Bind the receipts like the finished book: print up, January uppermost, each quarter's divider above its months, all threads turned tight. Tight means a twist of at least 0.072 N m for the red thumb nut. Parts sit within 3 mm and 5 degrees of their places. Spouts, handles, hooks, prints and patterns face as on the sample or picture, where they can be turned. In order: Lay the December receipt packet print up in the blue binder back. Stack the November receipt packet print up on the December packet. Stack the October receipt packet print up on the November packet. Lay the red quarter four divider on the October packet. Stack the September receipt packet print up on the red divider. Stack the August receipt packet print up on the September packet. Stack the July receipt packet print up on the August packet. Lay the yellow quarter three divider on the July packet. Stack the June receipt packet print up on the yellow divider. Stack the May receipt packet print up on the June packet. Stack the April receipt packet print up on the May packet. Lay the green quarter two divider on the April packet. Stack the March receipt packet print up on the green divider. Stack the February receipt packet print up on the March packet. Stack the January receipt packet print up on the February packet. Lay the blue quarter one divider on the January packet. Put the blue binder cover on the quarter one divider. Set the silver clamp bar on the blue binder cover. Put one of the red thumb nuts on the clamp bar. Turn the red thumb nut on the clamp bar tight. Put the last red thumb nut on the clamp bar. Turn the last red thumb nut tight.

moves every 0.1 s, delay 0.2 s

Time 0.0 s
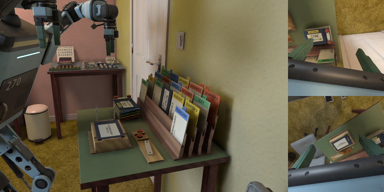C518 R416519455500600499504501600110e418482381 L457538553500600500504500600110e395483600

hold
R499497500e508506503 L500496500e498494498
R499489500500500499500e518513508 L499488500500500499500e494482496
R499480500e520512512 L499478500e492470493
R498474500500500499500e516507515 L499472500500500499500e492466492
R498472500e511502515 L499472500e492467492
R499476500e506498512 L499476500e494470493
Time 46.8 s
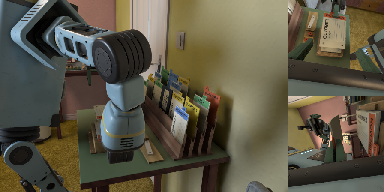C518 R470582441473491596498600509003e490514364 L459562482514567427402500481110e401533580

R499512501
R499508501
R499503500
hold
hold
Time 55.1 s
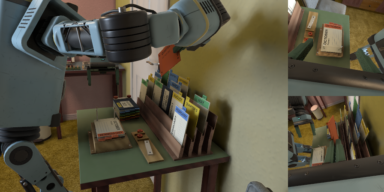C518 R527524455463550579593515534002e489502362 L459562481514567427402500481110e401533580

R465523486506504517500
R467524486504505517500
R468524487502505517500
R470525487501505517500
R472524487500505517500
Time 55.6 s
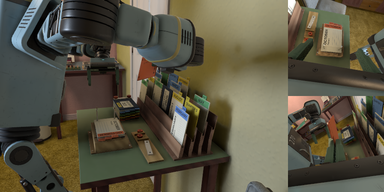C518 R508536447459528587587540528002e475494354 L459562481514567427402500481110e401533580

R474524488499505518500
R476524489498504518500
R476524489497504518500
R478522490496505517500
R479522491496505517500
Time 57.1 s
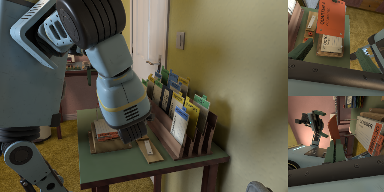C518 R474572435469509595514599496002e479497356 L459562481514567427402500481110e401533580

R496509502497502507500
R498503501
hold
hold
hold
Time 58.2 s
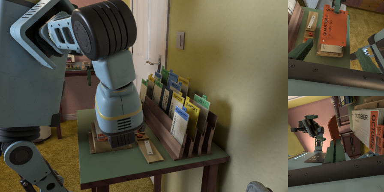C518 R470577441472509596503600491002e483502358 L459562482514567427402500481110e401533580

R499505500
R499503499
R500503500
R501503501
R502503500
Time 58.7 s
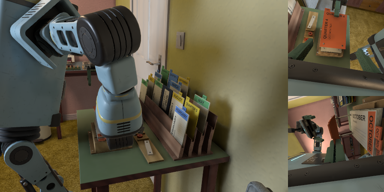C518 R469580442473509596503600491002e485504359 L459562481514567427402500481110e401533580

R502503499
R501503498
R500504498
R499508500
R499511501
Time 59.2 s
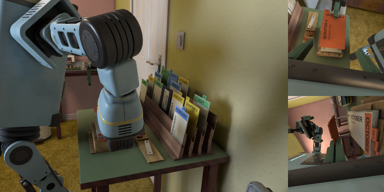C518 R470581441472509596503600491002e486506360 L459562482514567427402500481110e401533580

R500508500
R500503500
hold
hold
R500507500500500500522
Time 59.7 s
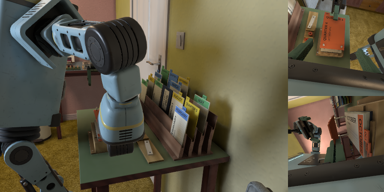C518 R470585441472509596503600491002e487509361 L459562481514567427402500481110e401533580

R500515499
R502519495
R503519490
R505512482
R508503477500500499500
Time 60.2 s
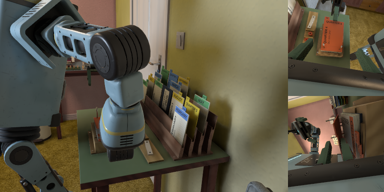C518 R470591440472509596503600491024e490514364 L459562481514567427402500481110e401533580

R513494477499497496500
R517486483498493492500
R522480496496490489500e484476487
R525478508495489487500
R527479515496489486500
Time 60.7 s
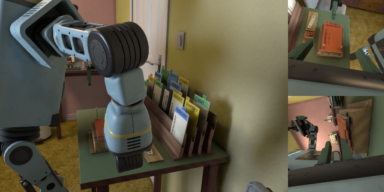C518 R477589430467514593512599490024e486506360 L459562481514567427402500481110e401533580

R526480518496489487500
R526481520495489487500
R525482521495489486500
R524483521495490486500
R524483522495490487500
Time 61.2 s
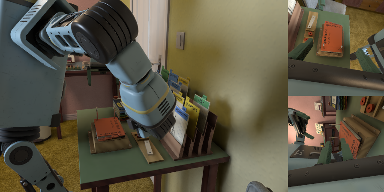C518 R491578439453533582539591486024e483501358 L459562481514567427402500481110e401533580

R524484522495490487500
R523485522495490486500
R522485522494490486500
R523485523494490486500
R522486523494490486500
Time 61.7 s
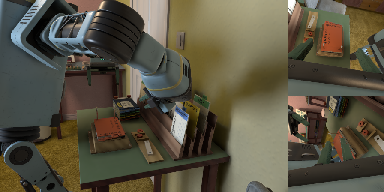C518 R504569451449554568564576488024e489505363 L459562481514567427402500481110e401533580

R522487522493490487500
R522487522493490486500
R521488523494490486500
R521488523494491486500
R521488522493491486500
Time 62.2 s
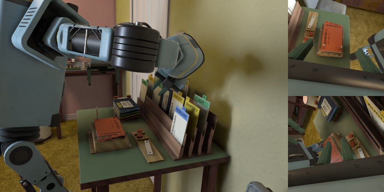C518 R517562463455574550584555495024e500514374 L459562481514567427402500481110e401533580

R521489522493491486500
R521490523493491486500
R520490523492491485500
R520490523492491485500e516497537
R520492522493492486500
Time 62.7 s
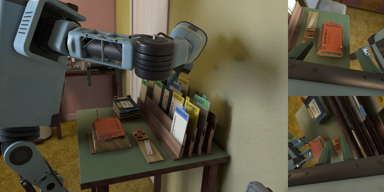C518 R529556475470590532595531505024e511519394 L459562481514567427402500481110e401533580

R520492522493492486500
R520493523492492485500
R520494523492491485500
R520496523492492485500
R520499523493493486500
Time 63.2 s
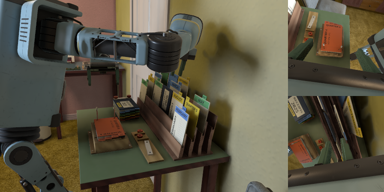C518 R540551488492599514598505518024e517516413 L459562481514567427402500481110e401533580

R518509522494494489500
R514519519496496494500
R505525510497498500500
R497526501498500505500
R495522498499500506500
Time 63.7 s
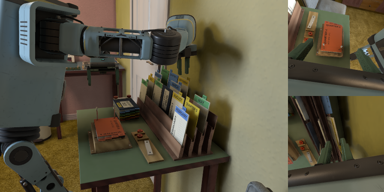C518 R550556499509600503595491529024e518516428 L459562482514567427402500481110e401533580

R495516499499500504500
R497508500
hold
hold
hold
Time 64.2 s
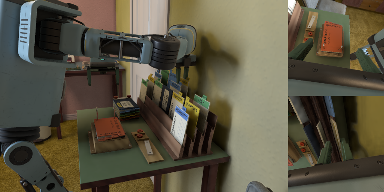C518 R548564499502600501596498529024e517519428 L459562481514567427402500481110e401533580

R500500499500500500476
hold
R500500500
hold
hold
hold
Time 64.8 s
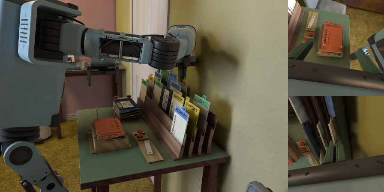C518 R548564499502600501596498529003e517519428 L459562481514567427402500481110e401533580

R500494500
R500483500
R500471500
R500462499
R500455497502499501500
R500450495505499502500
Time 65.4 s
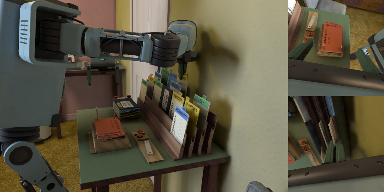C518 R548555499502600501596498529003e518514429 L459562481514567427402500481110e401533580

R500453493508498502500e500475486
R499461493513497504500e500480478
R499465492516497505500
R498469491517497506500
R496468490517497506500
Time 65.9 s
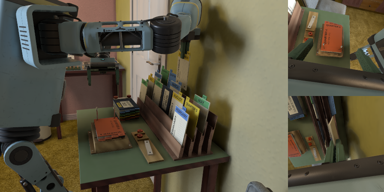C518 R547531496497598517595497532003e518505421 L459562481514567427402500481110e401533580

R493469488517497507500
R491469486517498507500
R489469483516499508500
R484472479516499509500
R479477476516499509500
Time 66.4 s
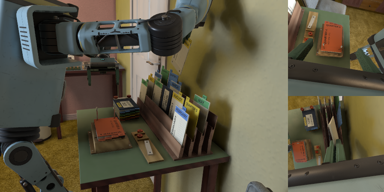C518 R544513489484587547593497536003e516505407 L459562481514567427402500481110e401533580

R476484472515500510500
R472492469514501512500
R469500469513501513500
R468508469512501513500
R468514469512502514500
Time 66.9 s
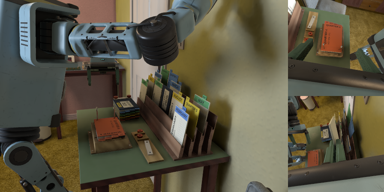C518 R531504475470565570593505535003e505509381 L459562481514567427402500481110e401533580

R468520471510503515500
R469524473508503516500
R470527474507503517500
R471528475505503517500e464488477
R472529477504504517500
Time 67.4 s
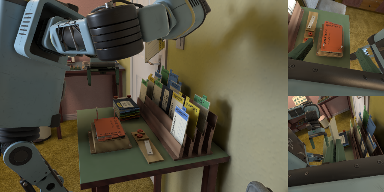C518 R513514459460540582591524533003e481499357 L459562481514567427402500481110e401533580

R473530479503504518500
R475531481501503518500
R477529483500503517500
R478529484500503517500
R478529485499503518500
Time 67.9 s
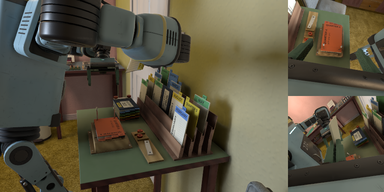C518 R498530447456520588581551529003e467495350 L459562481514567427402500481110e401533580

R479529486498503518500
R480529488498503518500
R482528489497504518500
R483527490497503517500
R483527491497503517500
